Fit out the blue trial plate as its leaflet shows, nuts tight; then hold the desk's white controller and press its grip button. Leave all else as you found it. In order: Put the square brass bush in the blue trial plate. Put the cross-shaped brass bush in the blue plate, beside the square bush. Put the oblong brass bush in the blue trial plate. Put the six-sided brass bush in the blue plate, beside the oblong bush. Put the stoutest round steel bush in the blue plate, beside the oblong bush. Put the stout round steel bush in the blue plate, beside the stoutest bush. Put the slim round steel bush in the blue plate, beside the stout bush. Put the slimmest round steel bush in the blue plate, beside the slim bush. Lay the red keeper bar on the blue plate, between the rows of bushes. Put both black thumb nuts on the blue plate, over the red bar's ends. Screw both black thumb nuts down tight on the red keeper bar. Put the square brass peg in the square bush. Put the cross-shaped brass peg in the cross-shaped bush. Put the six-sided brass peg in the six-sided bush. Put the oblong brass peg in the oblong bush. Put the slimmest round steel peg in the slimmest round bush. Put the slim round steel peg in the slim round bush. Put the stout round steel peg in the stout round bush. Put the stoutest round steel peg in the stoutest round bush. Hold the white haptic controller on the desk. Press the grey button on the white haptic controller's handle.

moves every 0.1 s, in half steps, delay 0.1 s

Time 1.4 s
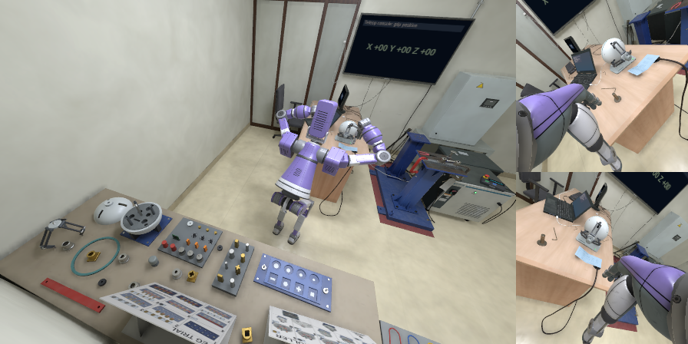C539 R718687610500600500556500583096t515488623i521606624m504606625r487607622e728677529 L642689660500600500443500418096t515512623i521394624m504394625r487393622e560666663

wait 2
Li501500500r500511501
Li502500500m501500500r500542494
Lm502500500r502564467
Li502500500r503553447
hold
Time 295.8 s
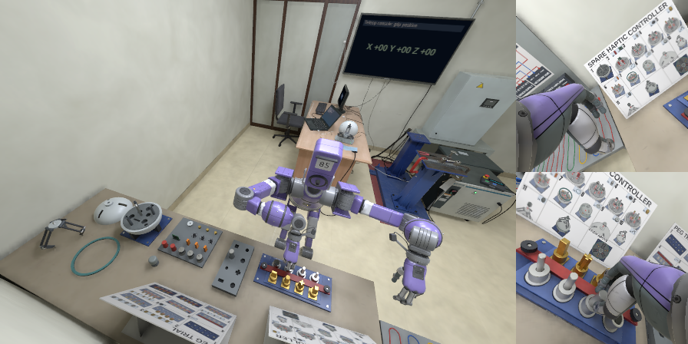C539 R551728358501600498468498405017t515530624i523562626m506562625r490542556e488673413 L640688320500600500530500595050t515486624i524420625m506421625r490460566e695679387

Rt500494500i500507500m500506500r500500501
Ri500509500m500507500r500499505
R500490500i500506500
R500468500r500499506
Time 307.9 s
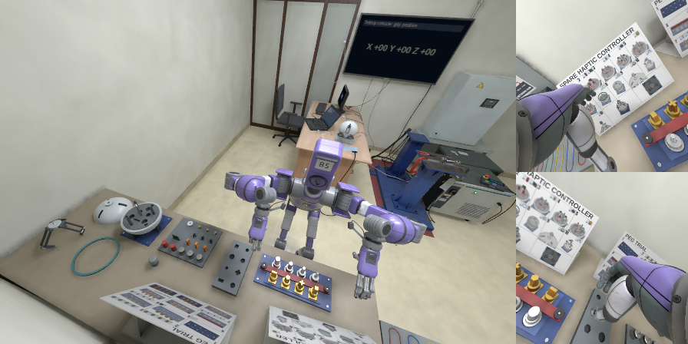C539 R509688362500600500469500405035t515522624i524572625m506572625r490540566e473669440 L605688331500600500530500595096t515536606i521371608m504371609r487372606e679671374

B500501501
B500502504
B499504509
B499506513
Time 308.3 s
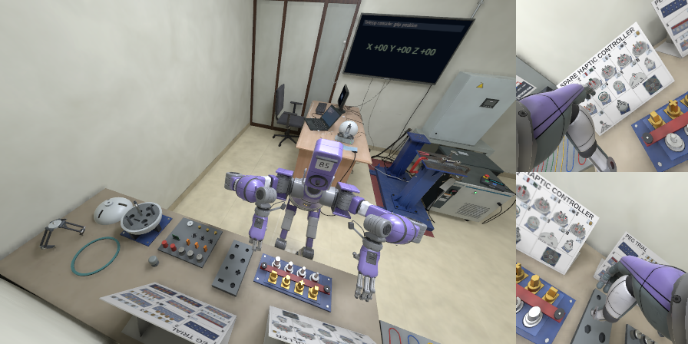C539 R511688361500600500470500405035t515522624i524572625m506572625r490540566e474669438 L606688331500600500530500595096t515536607i521370607m504370608r487369605e680671375

B499509517
B499510520
B498512524
B498514528
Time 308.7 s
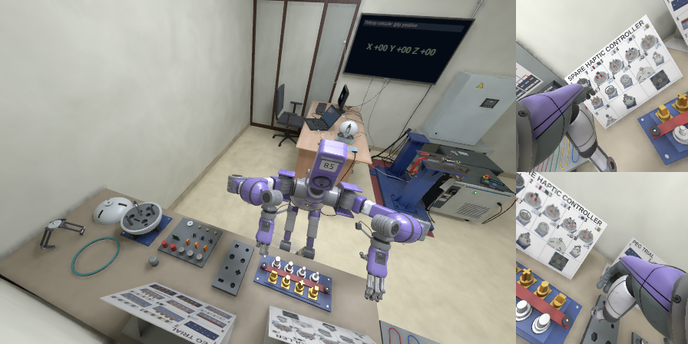C539 R520688356500600500475500403035t515522624i524572625m506572625r490540566e480669431 L617688331500600500525500597096t515536607i521370607m504370608r487369605e690671379

B498516532
B497518536
B497520540
B497521542
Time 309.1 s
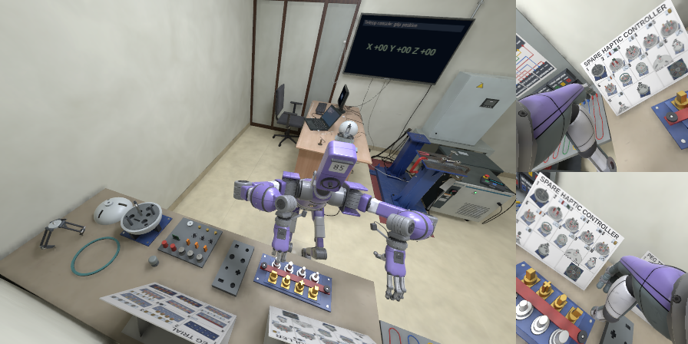C539 R538688348500600500484500401035t515522624i524572625m506572625r490540566e492669419 L637688333500600500516500599096t515536607i521370607m504370608r487369605e706671388

B496523547
B496525550
B496527553
B496528556
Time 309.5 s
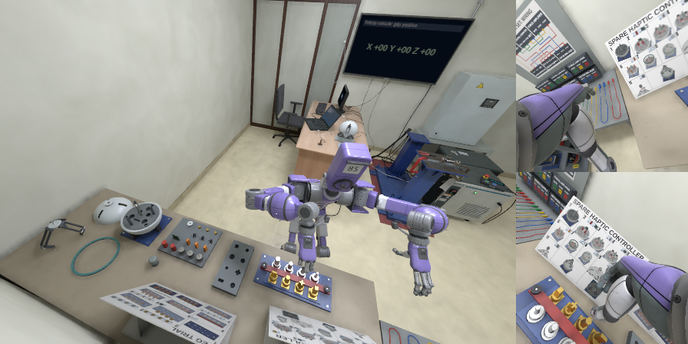C539 R565688341500600500497500400035t515522624i524572625m506572625r490540566e511669403 L665688338500600500502500600096t515536607i521370607m504370608r487369605e726671403

L500500500 B495529559
B494531562
B494532564
B494533567
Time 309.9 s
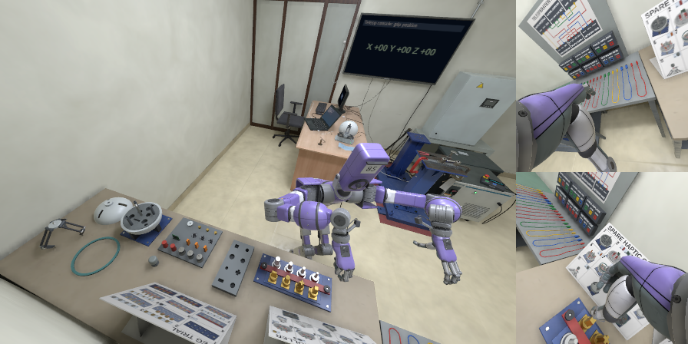C539 R600688336500600500514500401035t515522624i524572625m506572625r490540566e537669388 L699688350500600500485500599096t515536607i521370607m504370608r487369605e749671425

B494534570
R500500500 B494535571
B493537576
B493539578
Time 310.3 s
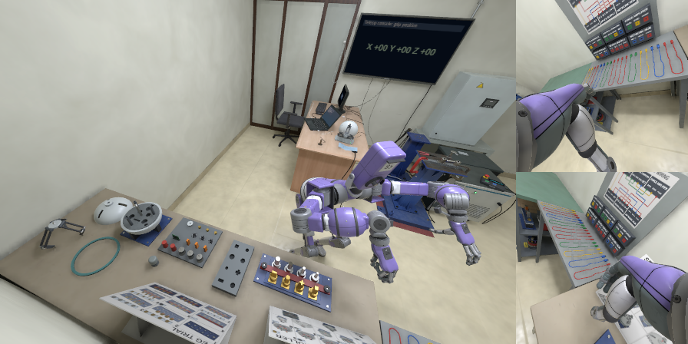C539 R641688337501600500534500406035t515522624i524572625m506572625r490540566e570669376 L735688371500600500466500594096t515536607i521370607m504370608r487369605e770671455

B492540579
B492540579
B492539580
B492540582
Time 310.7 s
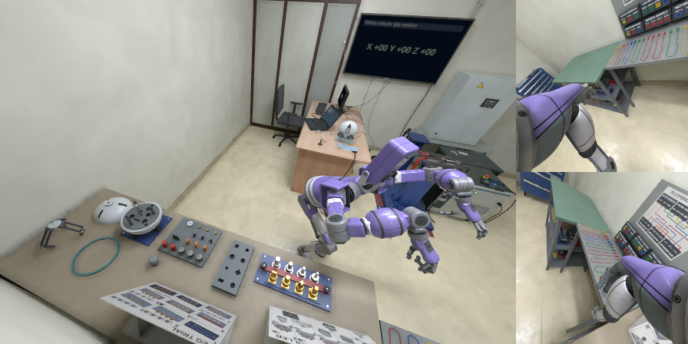C539 R687688350500600500554500416035t515522624i524572625m506572625r490540566e609669372 L771688404500600499446500584096t515536607i521370607m504370608r487369605e786671494

B492541585
B492542584
B492543586
B492542585
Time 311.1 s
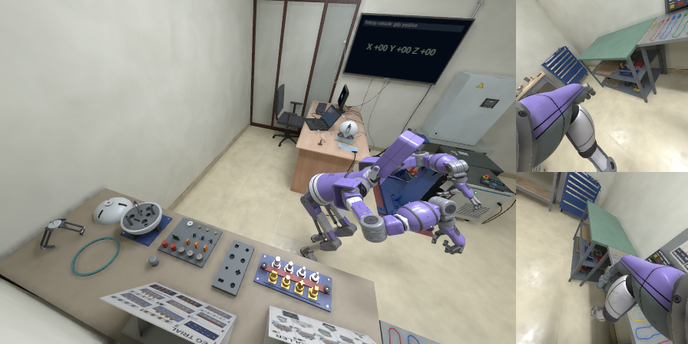C539 R737688378500600500575500433035t515522624i524572625m506572625r490540566e651669376 L803688453500600499425500566096t515536607i521370607m504370608r487369605e793671538

B492542586
B492542586
B491544589
B491543586
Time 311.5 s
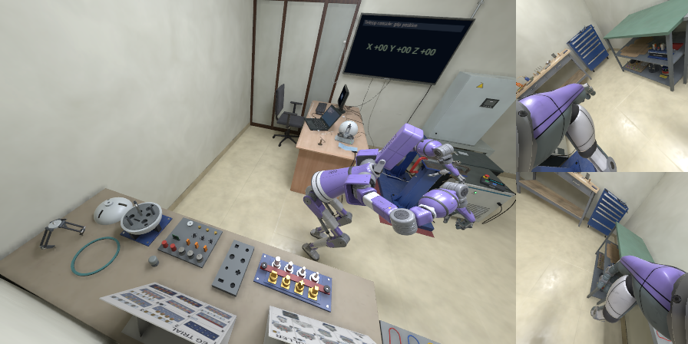C539 R770688409500600501587500451035t515522624i524572625m506572625r490540566e691669391 L818688496500600500413500548096t515536607i521370607m504370608r487369605e789671583

B492543585
B492543587
B492541585
B492542585
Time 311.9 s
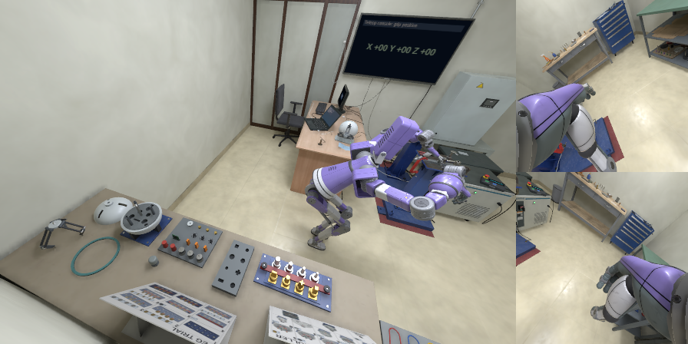C539 R798688452500600500597500474035t515522624i524572625m506572625r490540566e725669415 L824688548500600500403500526096t515536607i521370607m504370608r487369605e774671625

B492541583
B492540581
L500500497502500501500 B492540582
B493540580
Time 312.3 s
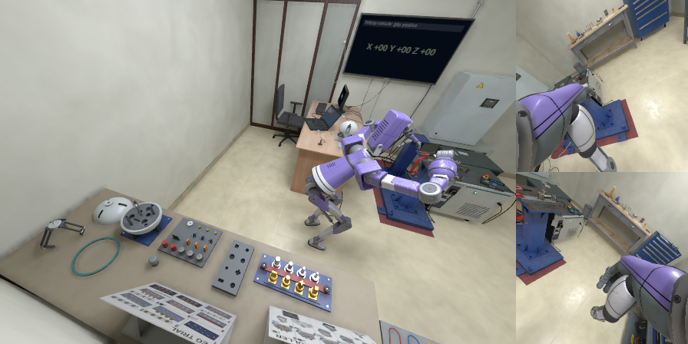C539 R814688498500600500600500497035t515522624i524572625m506572625r490540566e752669445 L817688598500600500400500502096t515536607i521370607m504370608r487369605e751671661

B493539578
B493538575
L498498499 B493537574
B493535572
